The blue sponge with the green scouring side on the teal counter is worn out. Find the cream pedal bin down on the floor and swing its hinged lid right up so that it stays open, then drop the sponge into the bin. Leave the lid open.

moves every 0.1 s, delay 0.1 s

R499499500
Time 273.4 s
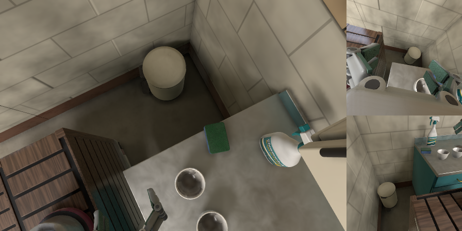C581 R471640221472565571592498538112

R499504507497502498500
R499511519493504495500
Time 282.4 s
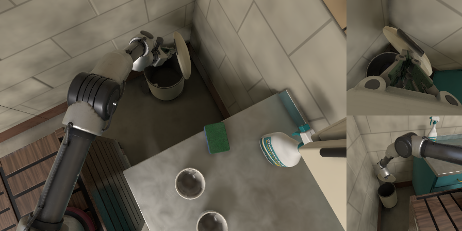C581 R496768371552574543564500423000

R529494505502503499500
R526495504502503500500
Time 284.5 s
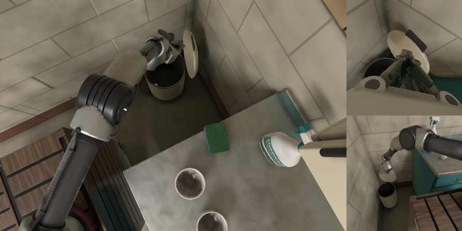C581 R502756369544574551574503433000

R502464476499489502500
R502476482499493501500
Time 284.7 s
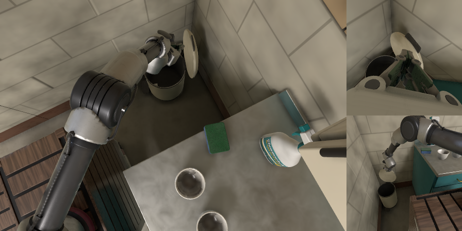C581 R503748364538575555580503441010

R503484485500495501500
R503484487500495501500
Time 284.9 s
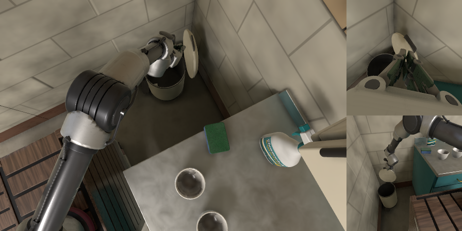C581 R503744362535575556583503444010

R502485486499495501500
R502485484499495501519
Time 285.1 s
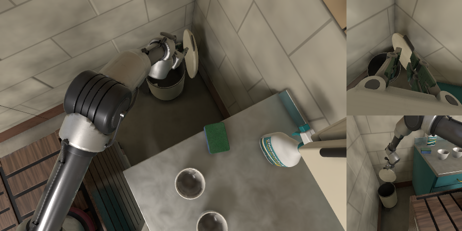C581 R504741359532576557585504447025

R505474478500493501500
R509464468501490500526
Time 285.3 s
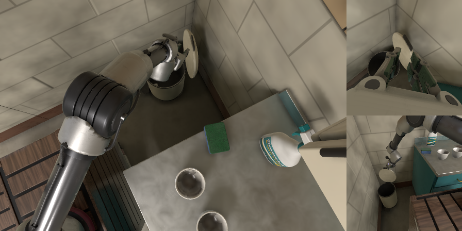C581 R505738356529576558587504450044

R511459460501489500500
R511460458501489500525
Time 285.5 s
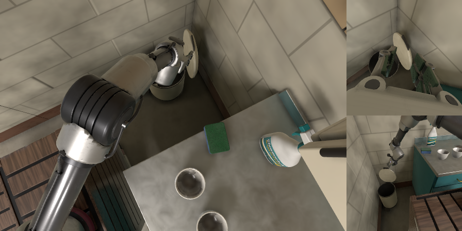C581 R508730349526576560590504457063

R510461458501488500500
R511462456500489500523
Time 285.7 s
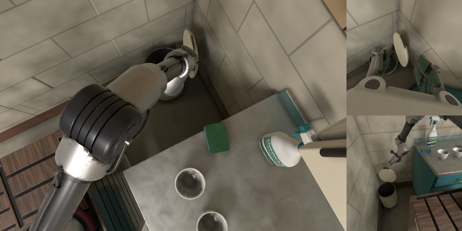C581 R510722342521575562593504464081

R511464455500489500500
R510464456499489500516
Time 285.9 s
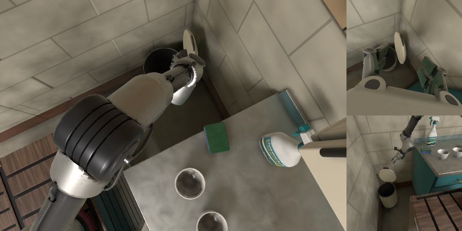C581 R513715333516575564596504471097

R511466455499490500500
R511466454499490500500
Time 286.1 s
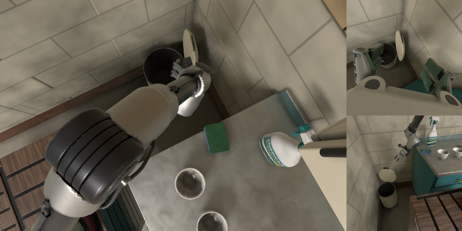C581 R515708324512575565598503479108

R511468453500490499500
R510468453500491499500
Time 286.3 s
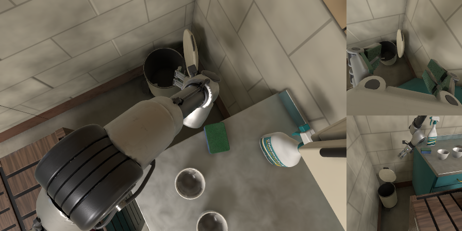C581 R518702314507575565599503486107

R510469452499491499500
R510470451499491499500
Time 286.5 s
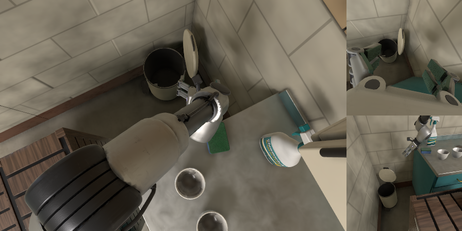C581 R520695305504575566600502492107

R511472451499491499500
R511473450499491500500
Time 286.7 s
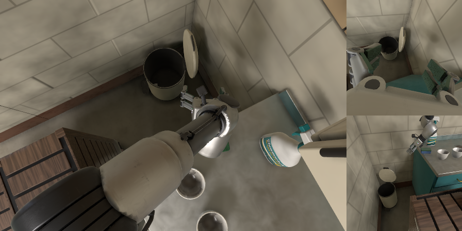C581 R523690295501575566600501498107

R511474450499491500500
R511476449499491500500
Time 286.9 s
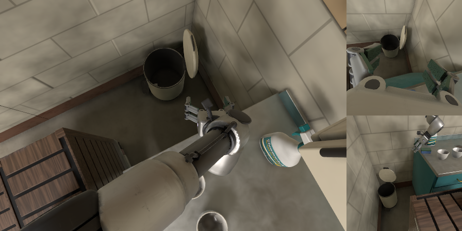C581 R526684285497576565600500505107

R510478450499492500500
R510480452499493500500
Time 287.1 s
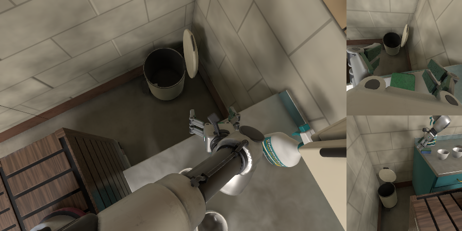C581 R528680274493576565599500511107

R508484462499494500500
R505488472499495500500
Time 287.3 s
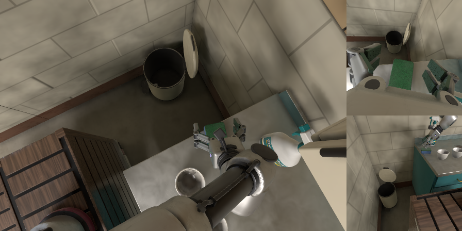C581 R530676265490576564599500515107

R502493485
hold
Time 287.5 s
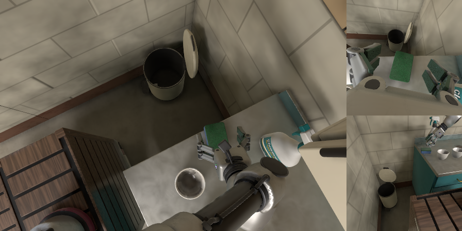C581 R531674260488577563598500519107

hold
hold
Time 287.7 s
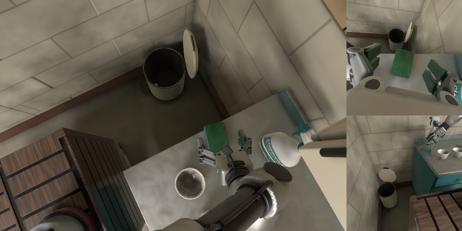C581 R532674259488577563598500519107

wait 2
R499499501
R499499502
hold
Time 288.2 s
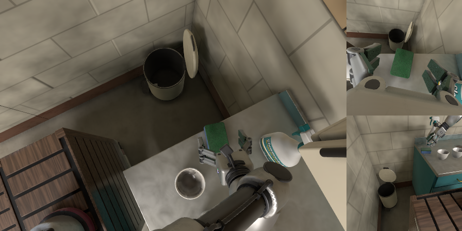C581 R532674259488577563598500519107

hold
hold
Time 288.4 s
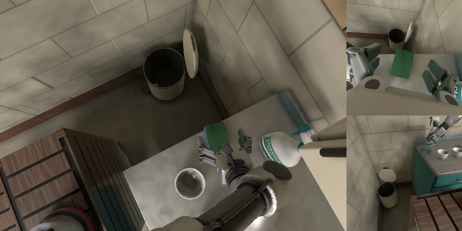C581 R532674260488577563598500519107

R501512504
R502525508500499499500
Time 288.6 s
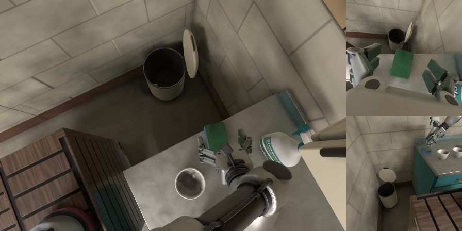C581 R532676260488577563598500519107

R501532510
R499528508
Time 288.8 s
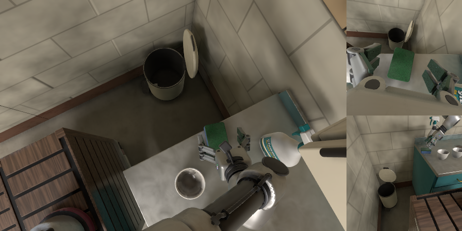C581 R532683263488577563598500520107

R498523507
R498517505
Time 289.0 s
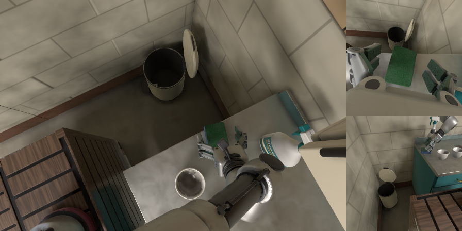C581 R532688264488577563598500520107

R498508503
hold
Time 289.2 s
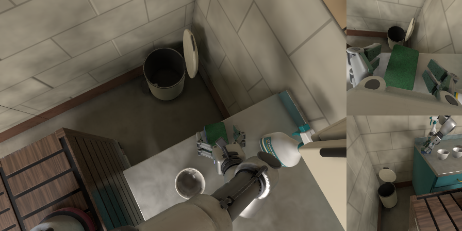C581 R532691265488577563598500519107

hold
R499499500500500500460
R499499500500500500460
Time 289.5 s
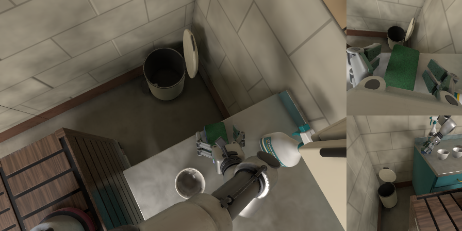C581 R532691265488577563598499519107

R499499500500500500460
hold
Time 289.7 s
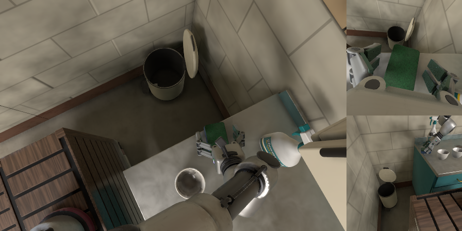C581 R532691265488577563598500519107

R499498500500500500460
R499498500500500500466
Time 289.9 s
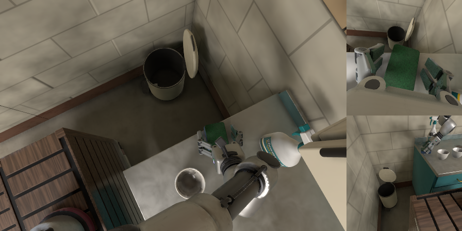C581 R532691265488577563598500519073

hold
hold
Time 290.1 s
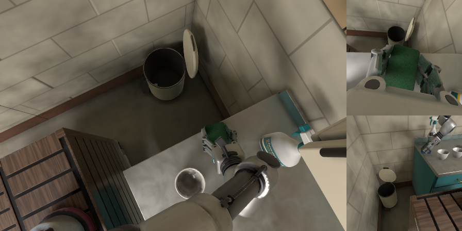C581 R532691265488577563598500519067

hold
hold
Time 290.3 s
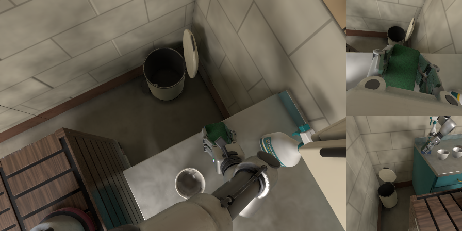C581 R532691265488577563598500519055

R499498500
R499490500
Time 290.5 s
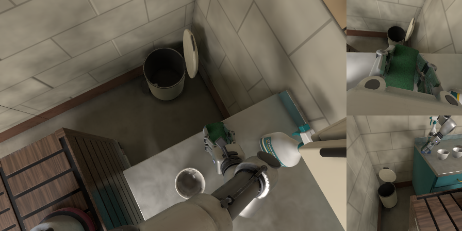C581 R532691265488577563598500519055

R499479501
R498468504
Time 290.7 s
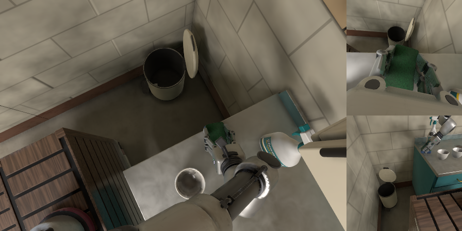C581 R532689265488577563598500519054

R496464508
R495467513
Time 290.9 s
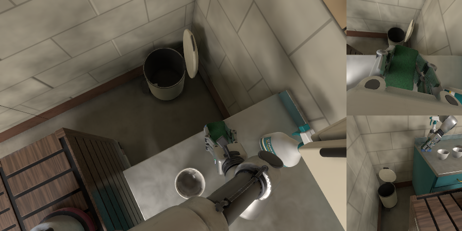C581 R532682266488577563598500519054

R493475515
R495487511
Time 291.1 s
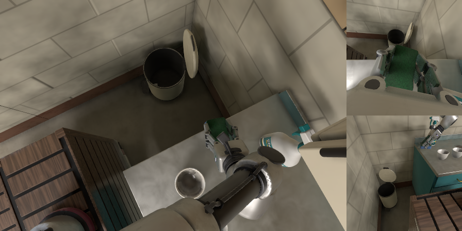C581 R531676268488577563598500519054

R497494504
hold
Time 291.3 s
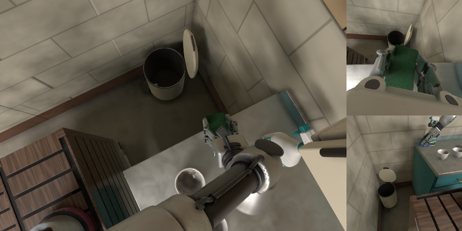C581 R530674270488577563598500519054

hold
R495507512500499500500
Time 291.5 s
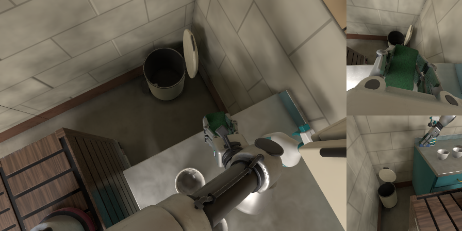C581 R530674270488577563598500520054

R491517525500499501500
R487526537500498501500
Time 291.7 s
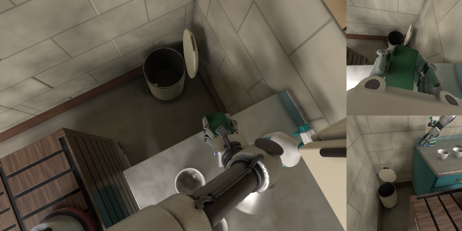C581 R529676273487577563598500520054

R486530541500498501500
R485534544
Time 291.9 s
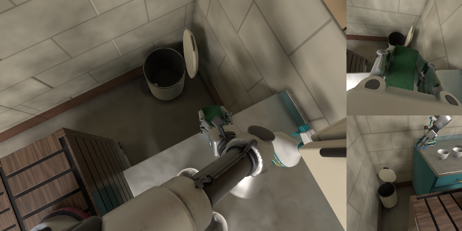C581 R526682281485577562598501522054

R486536543501499501500
R486538541501499502500
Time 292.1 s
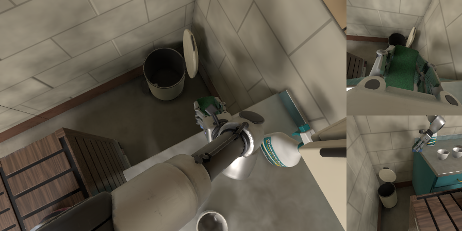C581 R523689290484577562597502523054

R486540539
R487541538500500501500
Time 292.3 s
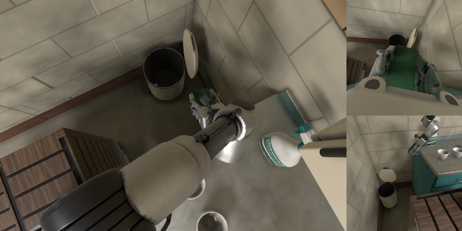C581 R520698298482576562597504523054

R487542537500500501500
R487544536
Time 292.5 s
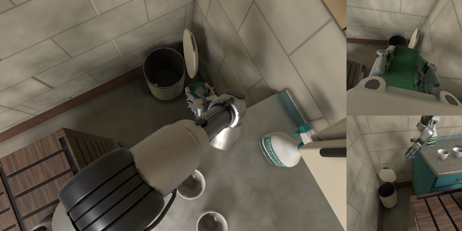C581 R517706306481576562597505524054

R487544535501500501500
R488544534501500501500
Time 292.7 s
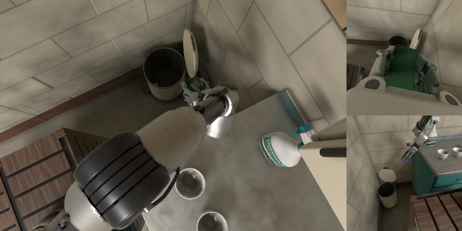C581 R514716314481576562597505524054

R488545534
R487546533
